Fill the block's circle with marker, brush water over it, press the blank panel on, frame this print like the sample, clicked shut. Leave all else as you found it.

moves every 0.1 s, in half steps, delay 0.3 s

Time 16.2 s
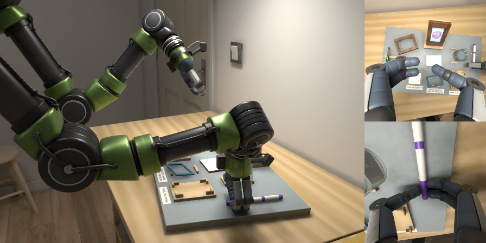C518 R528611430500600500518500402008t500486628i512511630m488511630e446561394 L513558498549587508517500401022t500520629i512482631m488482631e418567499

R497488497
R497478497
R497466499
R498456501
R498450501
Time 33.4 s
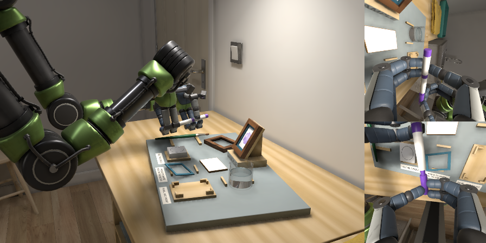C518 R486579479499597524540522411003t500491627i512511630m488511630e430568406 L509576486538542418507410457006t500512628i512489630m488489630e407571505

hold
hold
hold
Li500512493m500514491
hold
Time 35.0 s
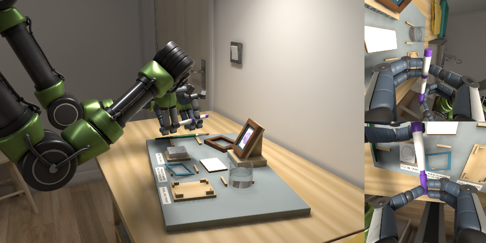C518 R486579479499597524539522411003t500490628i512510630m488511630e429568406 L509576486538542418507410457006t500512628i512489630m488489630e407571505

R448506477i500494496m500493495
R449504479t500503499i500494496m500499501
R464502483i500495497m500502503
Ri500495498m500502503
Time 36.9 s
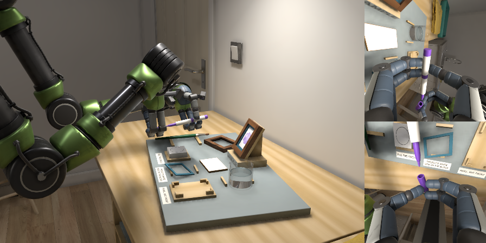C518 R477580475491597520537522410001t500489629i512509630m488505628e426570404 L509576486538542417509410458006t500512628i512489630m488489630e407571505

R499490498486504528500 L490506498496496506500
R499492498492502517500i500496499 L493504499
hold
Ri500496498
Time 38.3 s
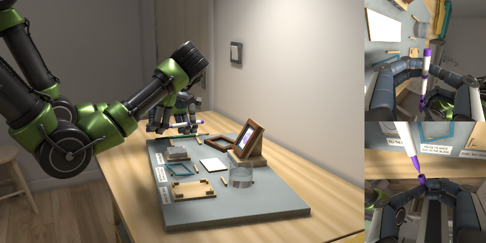C518 R476577475462592507528519406001t500490629i512509630m488505628e436563410 L506579486537542417518409462006t500512628i512489630m488489630e403572504

L467498484
L475500487
hold
Lt500490495m500510494
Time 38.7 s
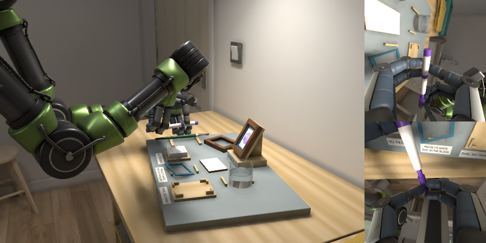C518 R476577475462592507528519406001t500490629i512509630m488505628e436563410 L501579483536541417518409463006t500512628i512489630m488489630e399574502

hold
hold
hold
hold
hold
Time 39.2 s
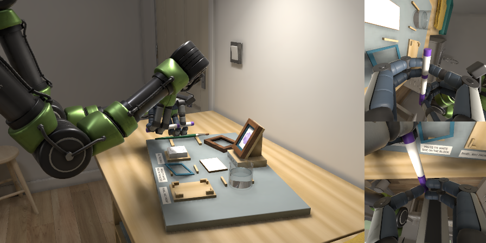C518 R476577475462592507528519406001t500490629i512509630m488505628e436563410 L499579482536541416518409463006t500512629i512489630m488489630e396574500

Rt500502500i500497499
Rt500501500i500499500
Rt500498500i500502500m500502500
Rt500497500i500503500m500503500
Rt500495500i500505500m500505500
Rt500491500i500508500m500511501
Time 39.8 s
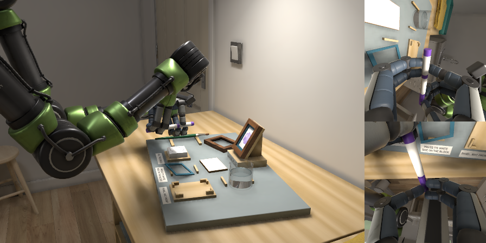C518 R476577475462592507528519406001t500490630i512510631m488505628e436563410 L499579482536541416518409463006t500512629i512489630m488489630e396574501

Ri500507500m500510502
Rm500508502
hold
Rm500502501
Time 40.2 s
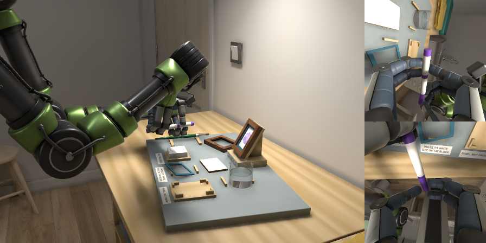C518 R476577475462592507528519406014t500483630i512515631m488513629e436563410 L499579482536541416518409463006t500512629i512489630m488489630e396574501

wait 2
R497500499502500495500m500501500
R499504498505498487500
R500506500510496478500
R500508500513494470500
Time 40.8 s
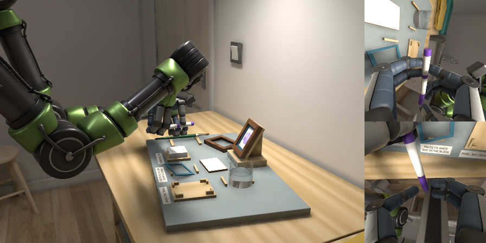C518 R476577475462592507528519406022t500480630i512519631m488518631e436563410 L499579482536541416518409463006t500512629i512489630m488489630e396574501

R501508502516494467500
R501508502516494467500
R501506502514494472500
R500506500510496478500
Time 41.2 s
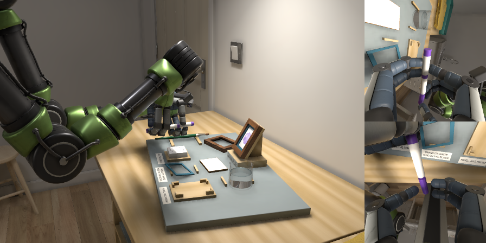C518 R477578476474596511532520407022t500480630i512519631m488519631e434565409 L499579482536541416518409463006t500512629i512489630m488489630e396574501

hold
hold
hold
R499498498
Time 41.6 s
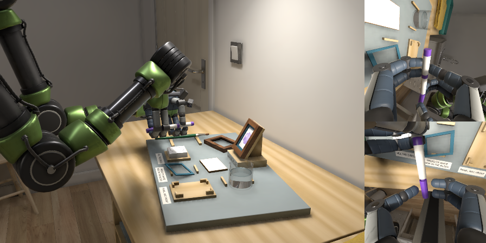C518 R478580476488598518538521410022t500480630i512519631m488519631e428568406 L499579482536541416518409463006t500512629i512489630m488489630e396574501

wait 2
Rt500505500i500495500m500495500
hold
Rt500505500i500495500m500495500
Rt500505500i500495500m500495500
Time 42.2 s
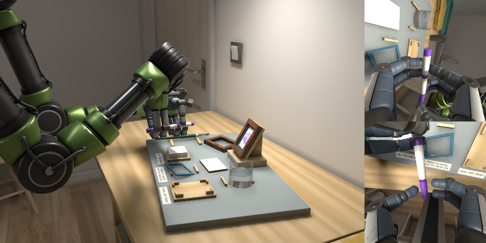C518 R478580476490598518538521410022t500480630i512519631m488519631e428568406 L499579482536541416518409463006t500512629i512489630m488489630e396574501

Rt500505500i500495500m500495500
Rt500503500i500495500m500495500
Rt500502499i500499499m500499499
Rt500504497i500498498m500498498
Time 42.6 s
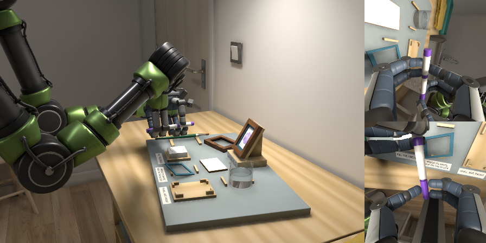C518 R478580476490598518538521410010t500486630i512513631m488513631e428568406 L499579482536541416518409463006t500512629i512489630m488489630e396574501

Rt500507495i500496497m500496497
Rt500507495i500495497m500495497
Rt500507496m500494497
Ri500494497
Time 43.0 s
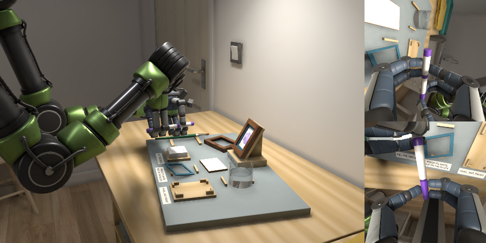C518 R478580476490598518538521410009t500487630i512512631m488513631e428568406 L499579482536541416518409463006t500512629i512489630m488489630e396574501

Rt500506497
hold
Lt500490494m500509495
hold
L500498500
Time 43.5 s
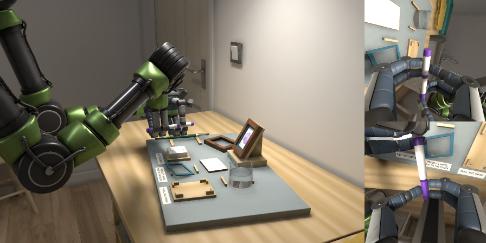C518 R478580476490598518538521410007t500488629i512512631m488512630e428568406 L499579482536541416518409463006t500512629i512489630m488489630e396574500

R491500495 L511498506
R486500493 L525498511
R481500491 L535498515
R480498489 L536498517
L527498512
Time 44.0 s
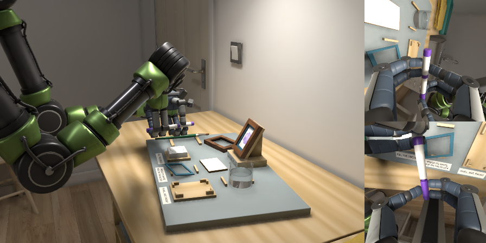C518 R478580476490598518538521410007t500488629i512512631m488512630e428568406 L499579483536541416518409463006t500512628i512489630m488489630e396574501

hold
hold
hold
hold
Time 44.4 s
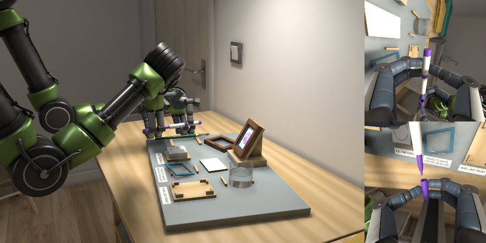C518 R475580475490598518538521410007t500488629i512512631m488512630e425570404 L505579485536541416518409463006t500512628i512489630m488489630e402573503

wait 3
L499498507509498496500
Rt500505498 L501496517516494491500
L502496530526492484500
L504494538531488482500
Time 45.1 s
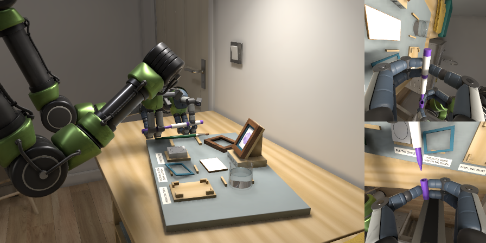C518 R475580475490598518538521410007t500488629i512512631m488512630e425570404 L505579486536541416518409463006t500512628i512489630m488489630e403572504

L505494541536488477500
L506494543538486477500
L507494545538488477500
L507494545538488477500
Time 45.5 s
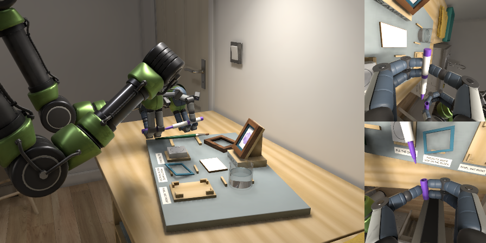C518 R475580475490598518538521410007t500487629i512512630m488512630e425570404 L506579491544549425513414451006t500512628i512489630m488489630e402573504

L507494545538488477500
L506494543538486477500
L506494543538486477500
L506496543539486478500
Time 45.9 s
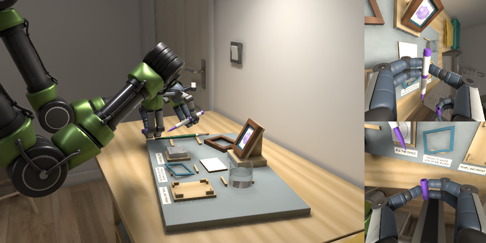C518 R475580475490598518538521410007t500487629i512512630m488512630e425570404 L508578499556557440506425435006t500512628i512489630m488489630e400573504

L505504541537488479500
L505514540535488480500
L503530527524492485500
L502538514
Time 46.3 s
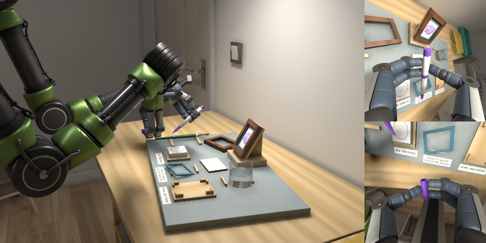C518 R475580475490598518538521410007t500487629i512512630m488512630e425570404 L510578506567560457503440420006t500512628i512489630m488489630e398574504

L499532503
hold
L497506499
hold
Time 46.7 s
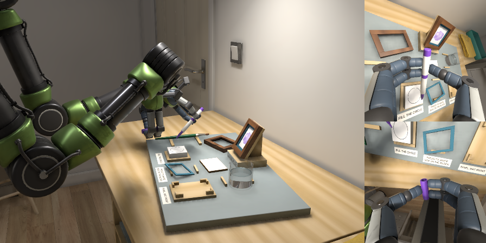C518 R475580475490598518538521410007t500487629i512512630m488512630e425570404 L511583511574559468502450413006t500512628i512489630m488489630e395574503

hold
hold
hold
hold
hold
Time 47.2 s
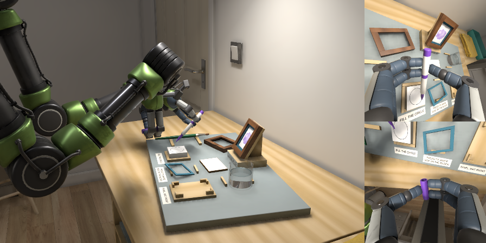C518 R475580475490598518538521410007t500487629i512512630m488512630e425570404 L511585511574559468502450413006t500512628i512489630m488489630e395574502

hold
hold
L501496497
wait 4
L499514498
L502530499502500499500
L504540498
L502538499
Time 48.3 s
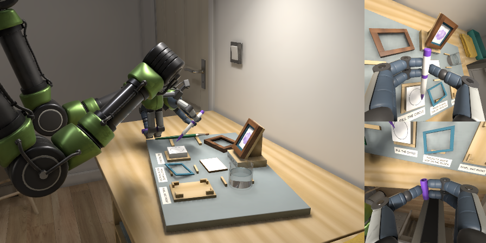C518 R475580475490598518538521410007t500487629i512512630m488512630e425570404 L511584511574559468502450413006t500512628i512489630m488489630e395574502

L502528499
L499520498
L499512498
hold
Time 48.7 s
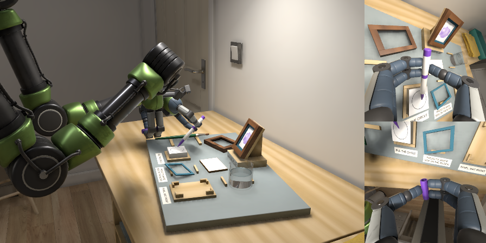C518 R475580475490598518538521410007t500487629i512512630m488512630e425570404 L512590511574559468502451413006t500512628i512489630m488489630e395574502

hold
hold
hold
hold
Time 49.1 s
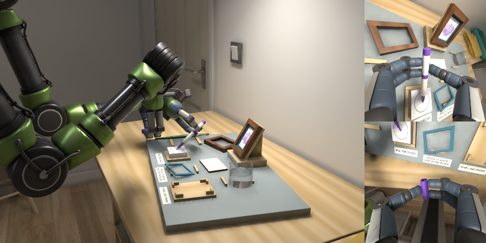C518 R475580475490598518538521410007t500487629i512512630m488512630e425570404 L512592511574559468502451413006t500512628i512489630m488489629e395574502

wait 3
Lt500490495i500511493m500509496
hold
hold
L497498499
L498496501
hold
L501496502
L502498499
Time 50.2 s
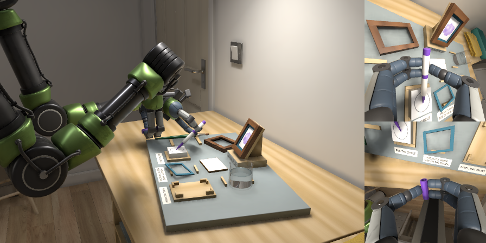C518 R475580475490598518538521410007t500487629i512512630m488512630e425570404 L512593512574560468502451413006t500512628i512489630m488490629e395574502

L501498497
L499498494
Rt500505498i500494496m500494496 L499498492
L497498493
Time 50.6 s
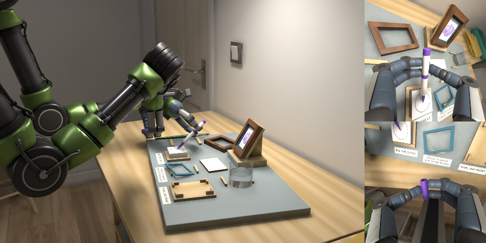C518 R475580475490598518538521410007t500487629i512512630m488512630e425570404 L512592512574560468502451413006t500512628i512489630m488489630e395574503

L493498494
L493498499
L492500501
L494500505
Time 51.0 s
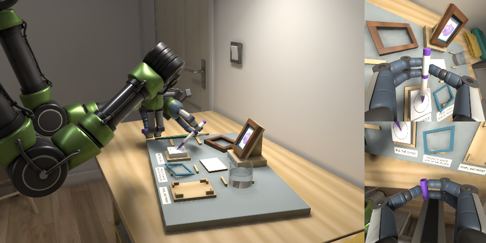C518 R475580475490598518538521410007t500487630i512511630m488511630e425570404 L512592511574560468502451413006t500512628i512489630m488489630e395574502

L497500508
L503498507
L506498504
L510498498
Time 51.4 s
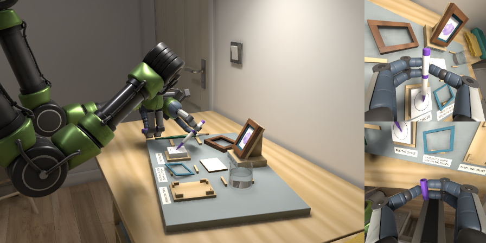C518 R475580475490598518538521410007t500487630i512511630m488511629e425570404 L511592512574559468502451413006t500512629i512489630m488490630e395575502

L509498491
L505498487
L498498486
Rt500506497i500495498m500495498 L492498486
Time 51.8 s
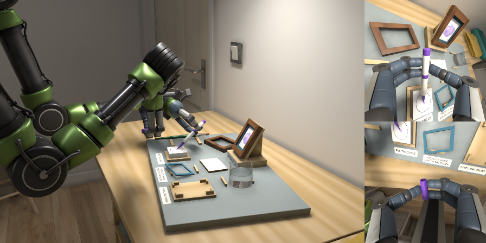C518 R475580475490598518538521410007t500487630i512511630m488511629e425570404 L512592512574559468502451413006t500512629i512489630m488490630e396574503

L487498490
L484498498m500508496
L485498505
L490500513
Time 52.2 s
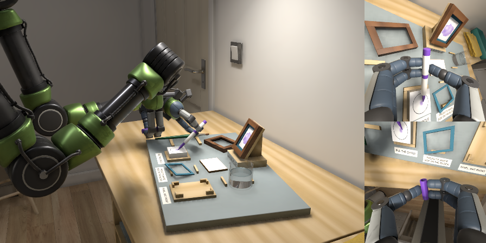C518 R475580475490598518538521410007t500487630i512511630m488511630e425570404 L512592511574560468502451413006t500512629i512489630m488490630e395574502

L498500516
L507500515
L515498509
L517498499
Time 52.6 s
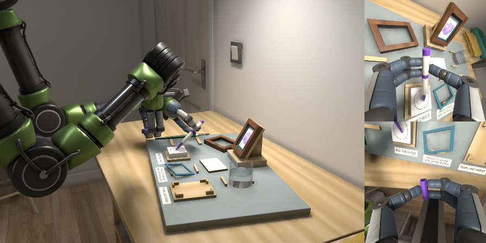C518 R475580475490598518538521410008t500487630i512511630m488511630e425570404 L510592512574559468502451413006t500512629i512489630m488490630e394575502

L517498488
L508498479
L498498477
L487498480
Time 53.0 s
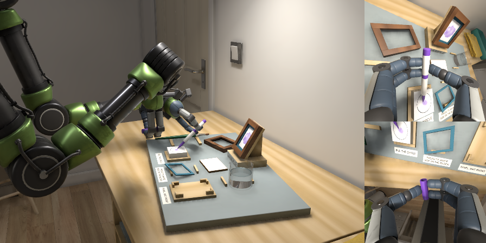C518 R475580475490598518538521410008t500487630i512511630m488511630e425570404 L513592513574560468502451413006t500512629i512489630m488490630e396574503

L478498486
L475498498
L478498510
L487500519
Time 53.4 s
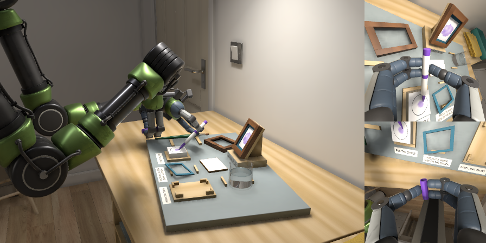C518 R475580475490598518538521410008t500487630i512511630m488511630e425570404 L513592510574560468502451413006t500512629i512489630m488490630e396574502

L497500523
L509500520
L519498513
L522498501
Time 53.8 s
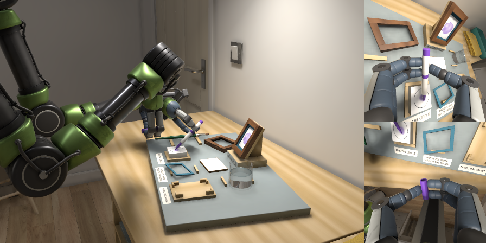C518 R475580475490598518538521410008t500487630i512511630m488511630e425570404 L510592512574559468502451413006t500512629i512489630m488490630e393575501

L522498490
Rt500507496m500496498 L516498482
L509496476
L497498475
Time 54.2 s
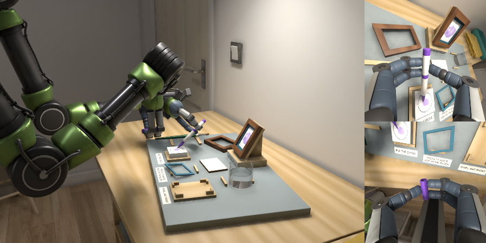C518 R475580475490598518538521410008t500487630i512511630m488511630e425570404 L513592514574560468502451413006t500512629i512489630m488490630e396574503

L487498475
L477498482
L472498491
L473500503
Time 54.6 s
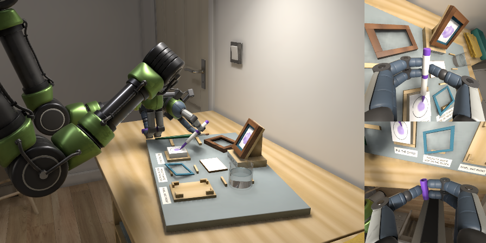C518 R475580475490598518538521410007t500487629i512511630m488512630e425570404 L514592511574560468502451413006t500512629i512489630m488490630e397574503

L476500515
L486500524
L497498528
L511498524
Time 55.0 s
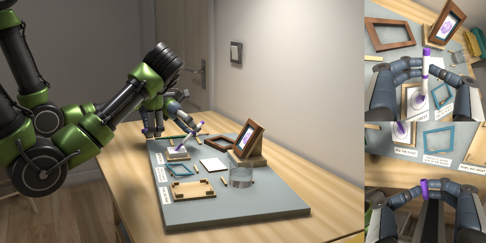C518 R475580475490598518538521410007t500487629i512511630m488512630e425570404 L510592509574560468502451413006t500512629i512489630m488490630e393575501

L519498518t500490494i500511492m500507497
L527498507
L529498496
L524498480
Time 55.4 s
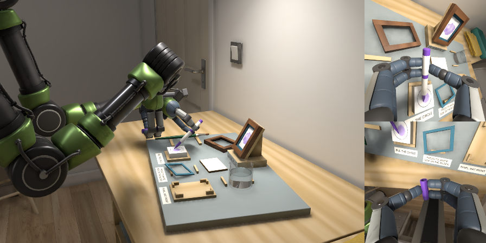C518 R475580475490598518538521410007t500487629i512511630m488512630e425570404 L510592514574559468502451413006t500512629i512489630m488490630e394575502

L516498471
L501498467
L488498468
L476498476
